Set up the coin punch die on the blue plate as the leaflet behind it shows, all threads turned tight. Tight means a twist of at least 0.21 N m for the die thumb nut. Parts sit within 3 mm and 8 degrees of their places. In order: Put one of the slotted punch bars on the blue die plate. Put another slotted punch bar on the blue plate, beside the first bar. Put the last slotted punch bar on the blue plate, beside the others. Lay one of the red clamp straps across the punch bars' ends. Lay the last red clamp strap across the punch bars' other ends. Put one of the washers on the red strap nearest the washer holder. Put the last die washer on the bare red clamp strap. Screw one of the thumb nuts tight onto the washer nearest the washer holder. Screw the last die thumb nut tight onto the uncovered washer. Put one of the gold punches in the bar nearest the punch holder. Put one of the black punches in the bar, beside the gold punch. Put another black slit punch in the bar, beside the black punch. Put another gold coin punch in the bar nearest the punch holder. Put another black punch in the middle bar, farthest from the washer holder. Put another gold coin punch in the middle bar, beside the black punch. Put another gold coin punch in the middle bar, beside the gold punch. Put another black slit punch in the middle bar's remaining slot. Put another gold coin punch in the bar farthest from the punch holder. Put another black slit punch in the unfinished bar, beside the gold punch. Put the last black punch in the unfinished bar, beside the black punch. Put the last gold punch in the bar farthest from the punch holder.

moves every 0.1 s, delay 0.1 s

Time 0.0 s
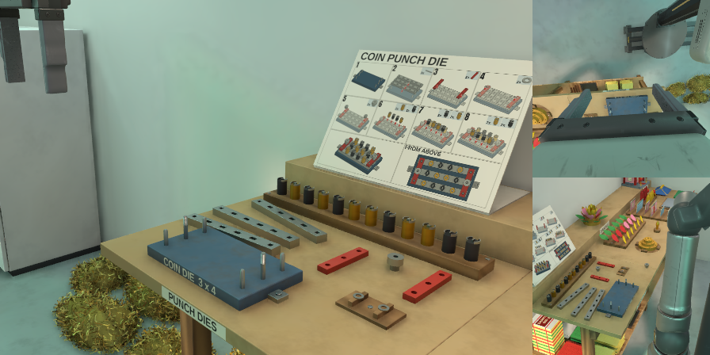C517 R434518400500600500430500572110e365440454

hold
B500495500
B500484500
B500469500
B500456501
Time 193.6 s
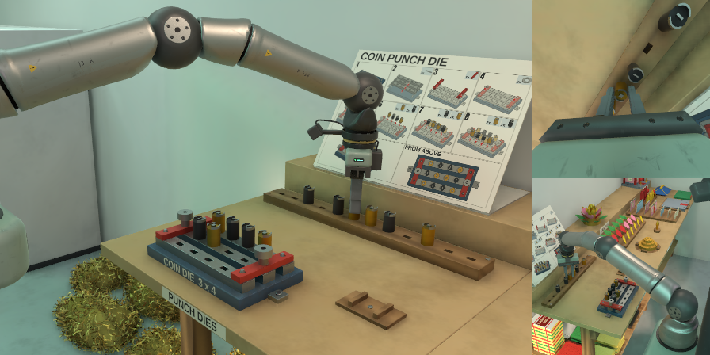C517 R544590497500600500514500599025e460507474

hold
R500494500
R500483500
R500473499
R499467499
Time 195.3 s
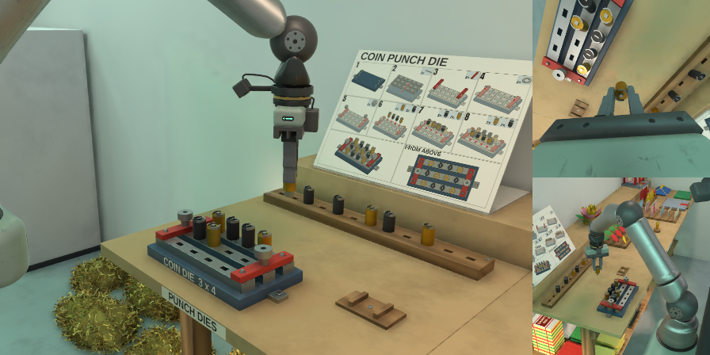C517 R508566466500600500515500599022e431460462

R462509468
R463513469
R469518475
R479523483
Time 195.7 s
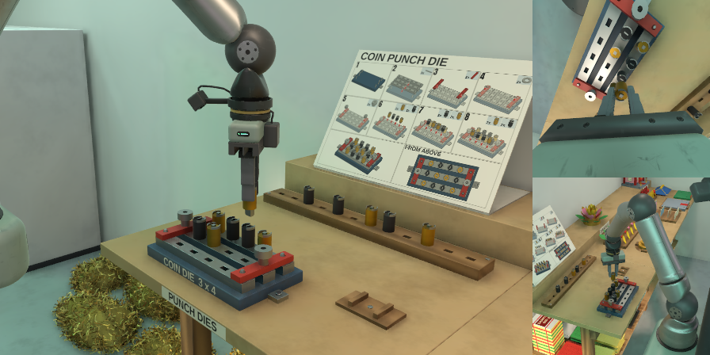C517 R491570452500600500514500599022e423452455

R488525491
R495521496
R499514499
hold
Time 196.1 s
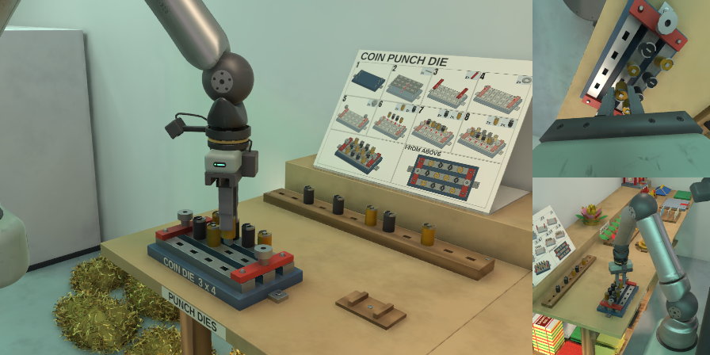C517 R485580447500600500515500599022e426454454

hold
hold
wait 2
R500501500
R500502500
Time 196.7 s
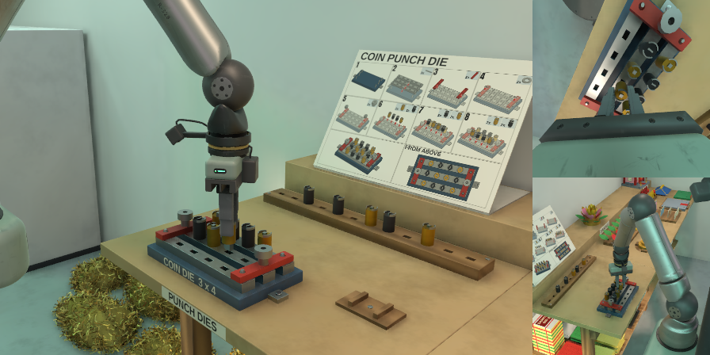C517 R485582447500600500515500599022e427454454

R500503500
R500504501
R500504501
R500504500
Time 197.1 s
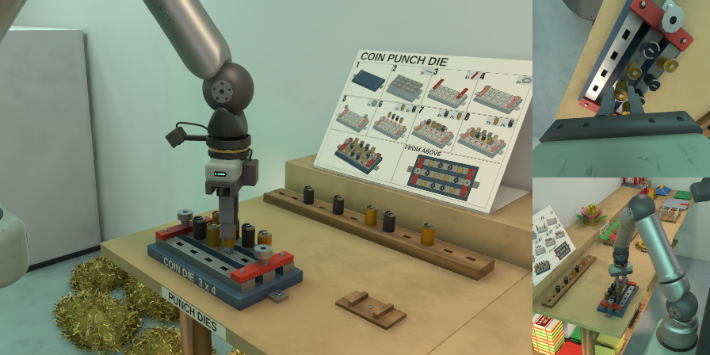C517 R485583447500600500515500599022e428455454

R500505500
R500505500
R500504500
R500504500
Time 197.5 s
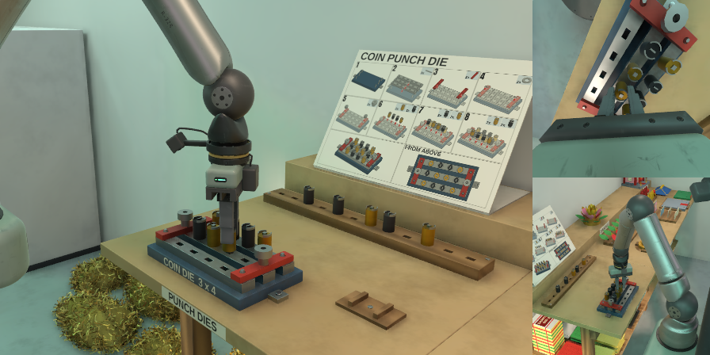C517 R485585447500600500515500599022e429456454

hold
hold
hold
R500500500500501500510
R500500500500501500508
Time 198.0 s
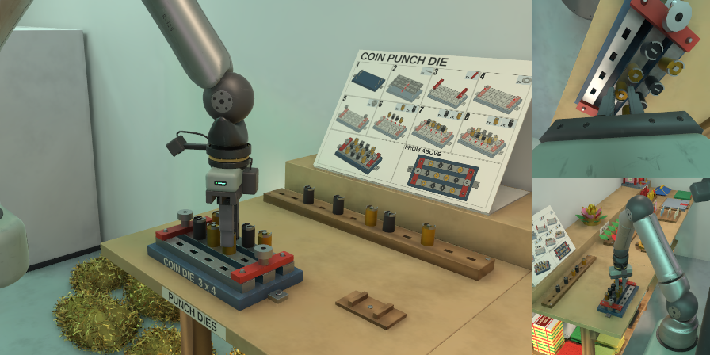C517 R485586447500600500515500599022e430457455

R500500500500500500500
hold
hold
hold
R500489500
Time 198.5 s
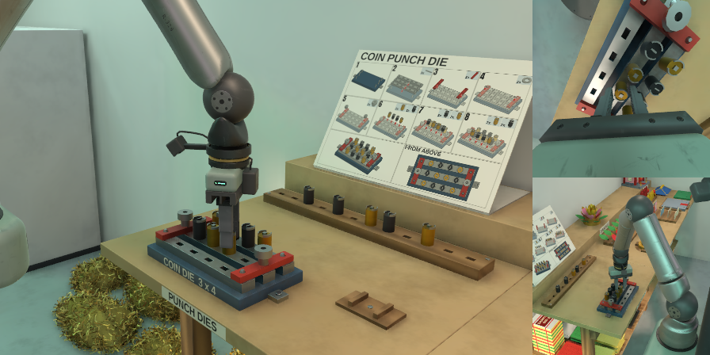C517 R485586447500600500515500599030e430457455

R500477500
R501472503
R505475508
R512483521
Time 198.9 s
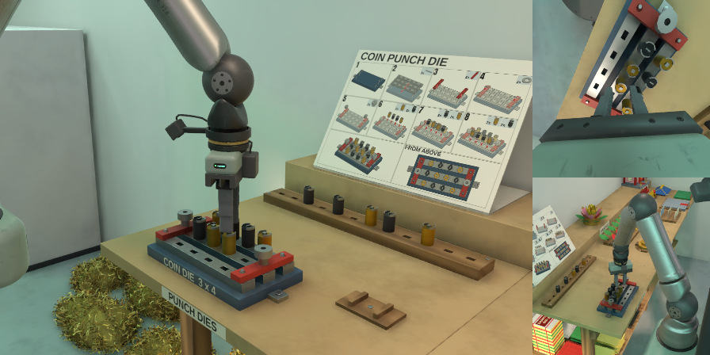C517 R485578447500600500515500599030e425453454

R518492534
R523499543
R524501545
R525503546
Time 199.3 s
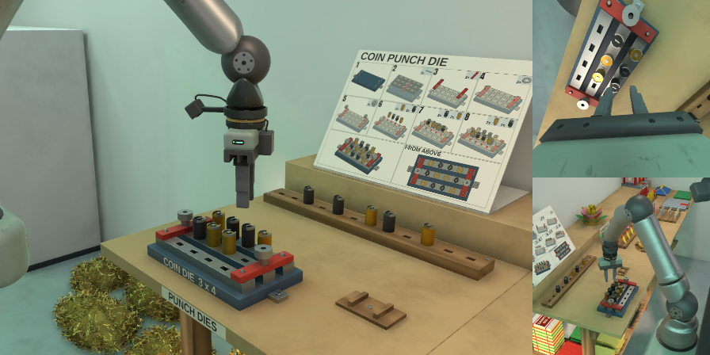C517 R493574461500600500515500599030e425455459

R525504546
R525505545
R524506545
R524506546
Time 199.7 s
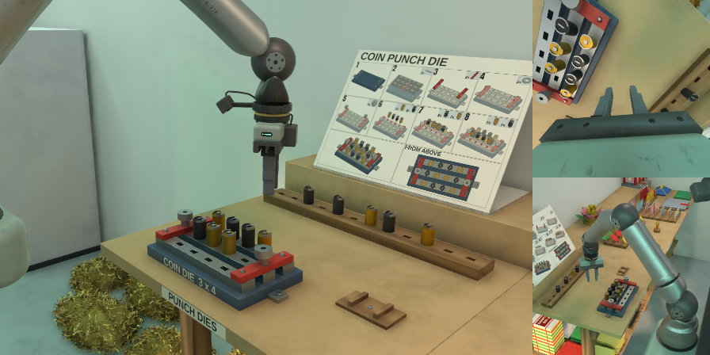C517 R503575481500600500515500599030e431463470

R525507545
R525507545
R524508544
R522509541
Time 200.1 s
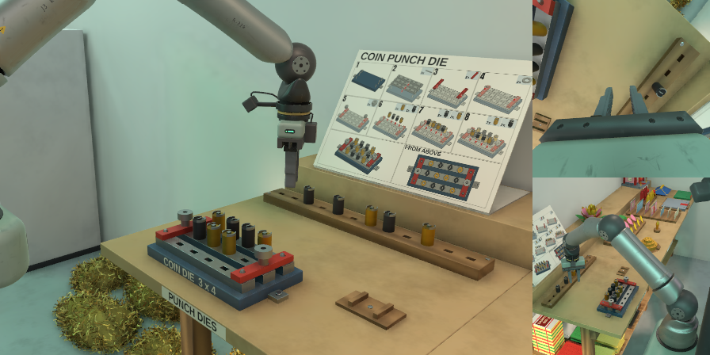C517 R514578501499600500515500599030e438475479

R520509537
R515508528
R510507517
R505504507
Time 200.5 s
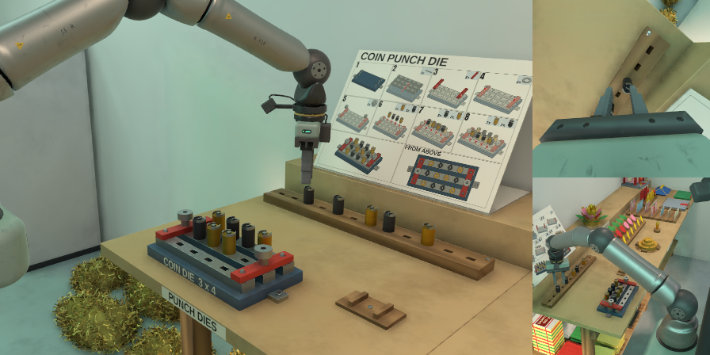C517 R522582517499600500515500599030e444489486

hold
R500500500
hold
R500501500
R500506500
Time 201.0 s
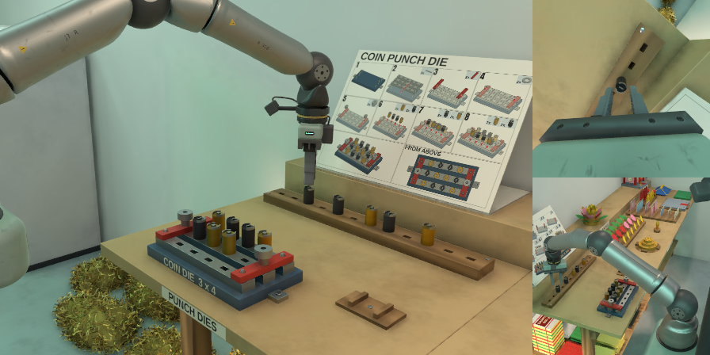C517 R523583519500600500515500599030e445492486

R500512500
R500515500
R500513499
R500510500
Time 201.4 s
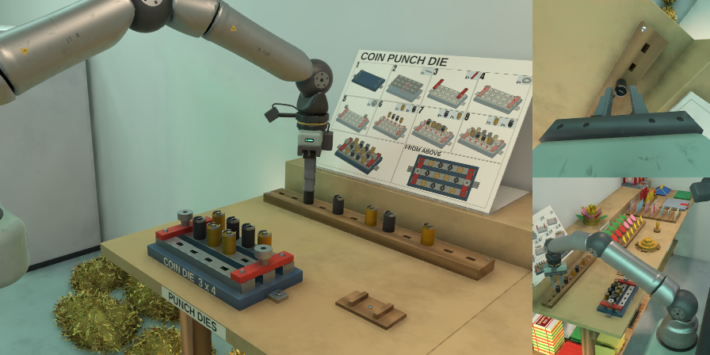C517 R523587519500600500515500599030e446494487

R500507500
hold
hold
hold
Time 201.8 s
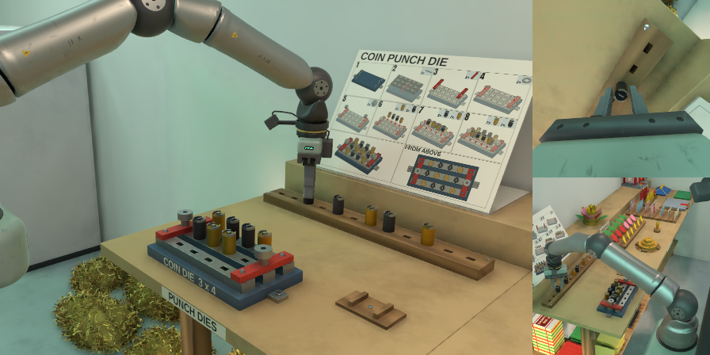C517 R523590519500600500515500599030e447495487

R500500500500499500470
hold
hold
hold
R500494500
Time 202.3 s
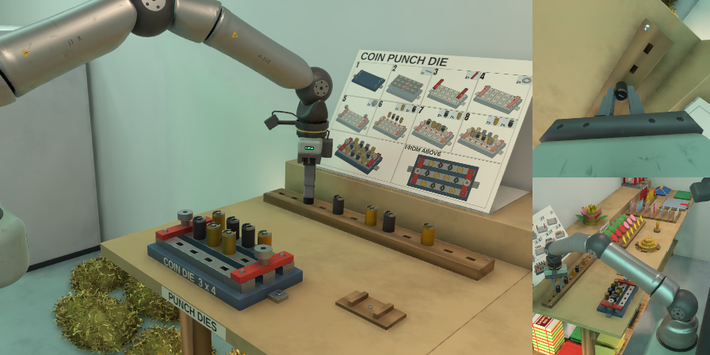C517 R523590519500600500514500599022e447495487

R500482500
R500472499e492487500
R499466497e491484498
R494467488
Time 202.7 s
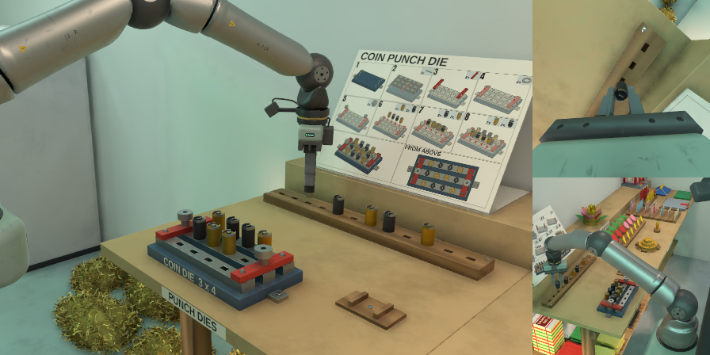C517 R523582519500600500514500599022e445492487

R489470471
R484475460
R481482454500501500500
R480488452
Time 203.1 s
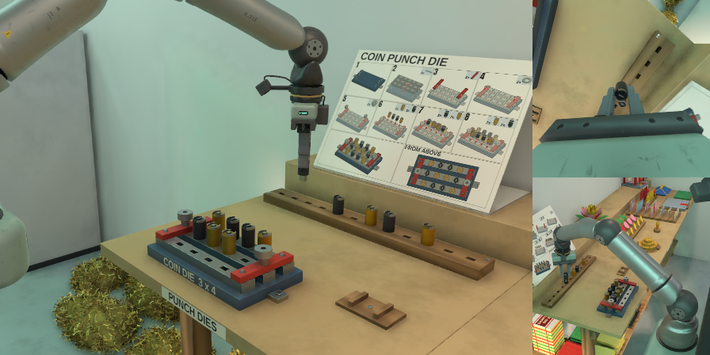C517 R519571508500600500514500599022e439478481

R480491451
R480494451
R480496451
R480498450
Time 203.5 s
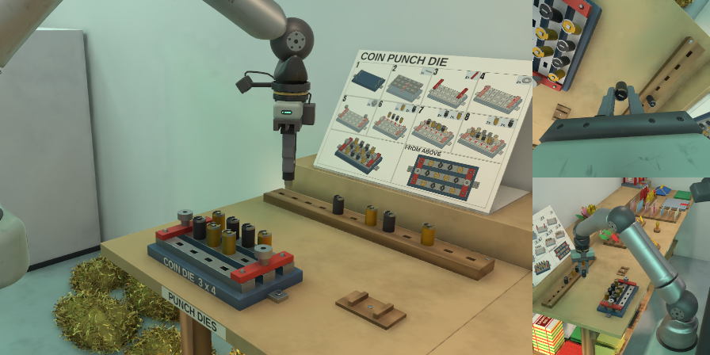C517 R509567484500600500515499599022e432465471

R480500450
R480502451
R480504452
R480508452
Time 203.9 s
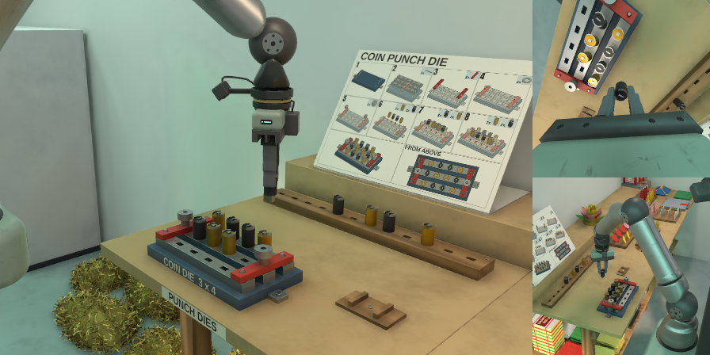C517 R501567462500600500515500599022e427457461

R481512452
R484517459
R488523470
R493525483
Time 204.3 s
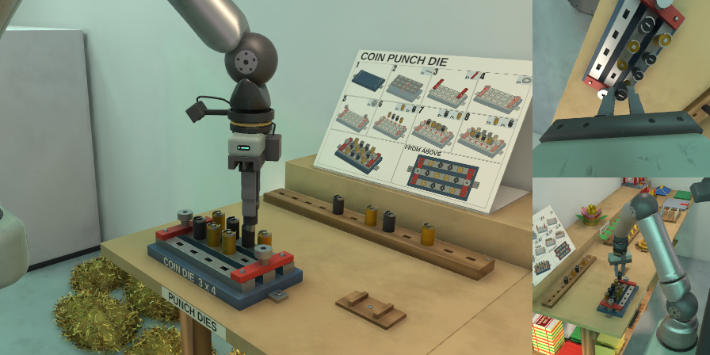C517 R494572444500600501515499599022e426454452

R497522493
R499514499
hold
R500501500
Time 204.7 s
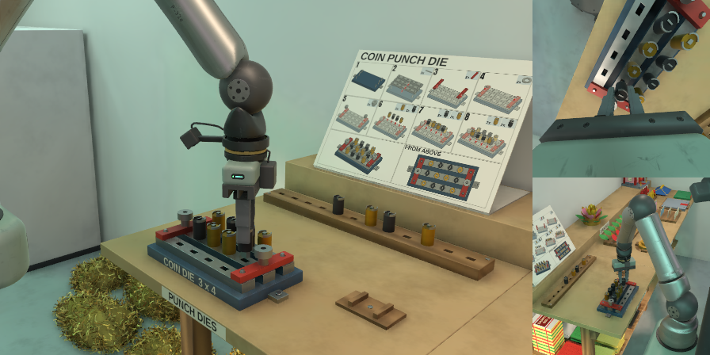C517 R492581440500600500515500599022e431457451

hold
hold
hold
R500501501500501500500
R500503501
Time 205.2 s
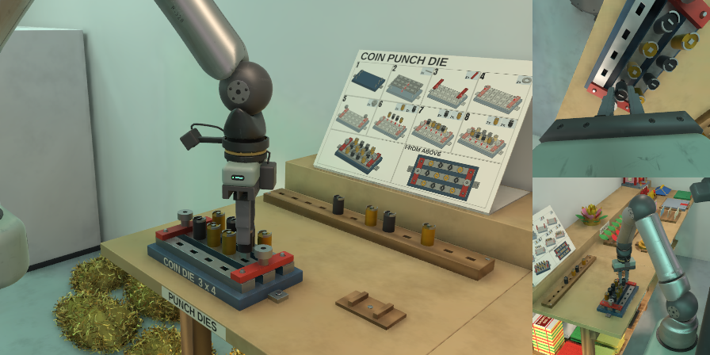C517 R492582440500600500515500599022e432457451

R500504500
R500504500
R500504500
R500505500
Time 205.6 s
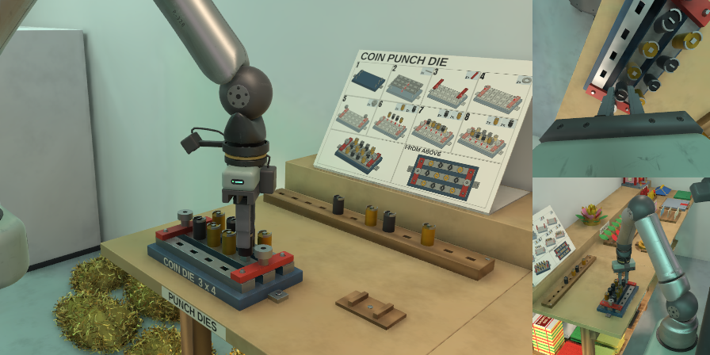C517 R492584440500600500516500599022e433458451

R500505500
R500504500
R500504500
R500503500
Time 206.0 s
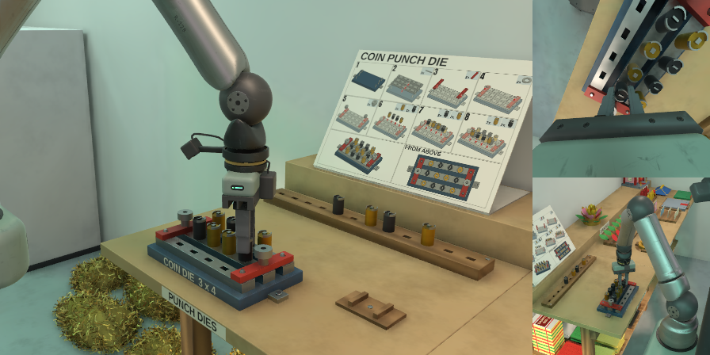C517 R492586440500600500516500599022e434459452

hold
hold
R500501500500500500510
R500501500500500500508
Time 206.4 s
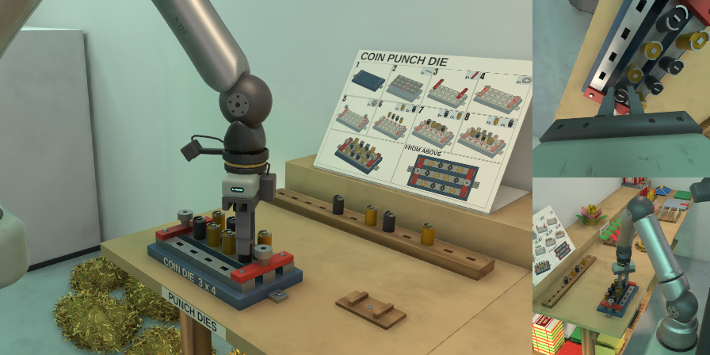C517 R492586440500600500516500599023e434459452

hold
hold
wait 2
R500489500
R500478500
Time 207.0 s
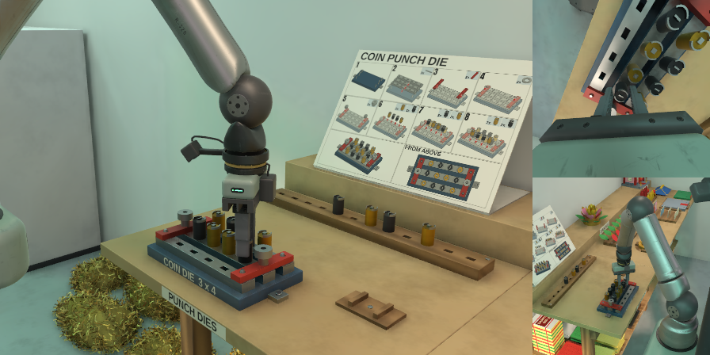C517 R492587440500600500516500599030e434459452

R501472501
R506474504
R517482514
R528491523
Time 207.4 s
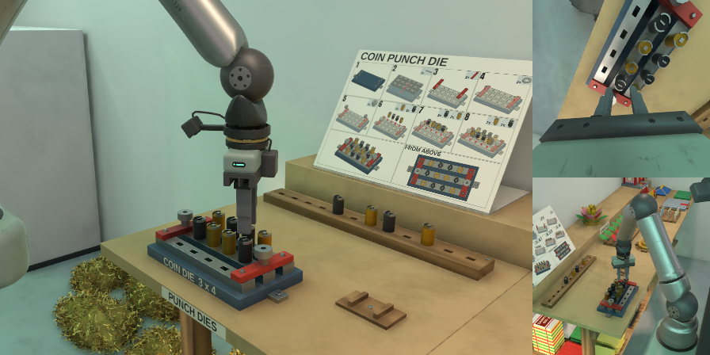C517 R493577440500600500516500599030e428455451

R535498529
R538501531e521521520
R539503532
R539505532500499500500
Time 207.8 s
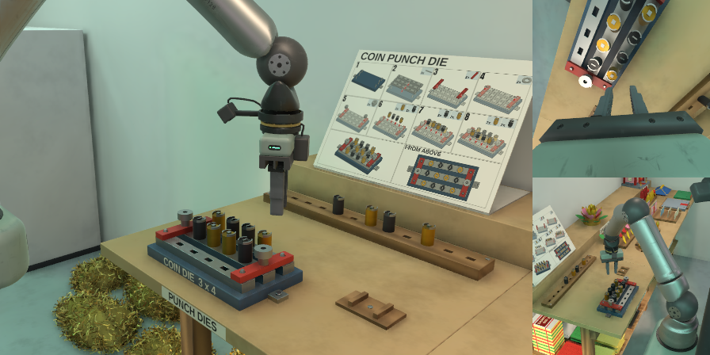C517 R507574452500600500516500599030e435461458

R539505531
R539506532
R538506532
R538507531
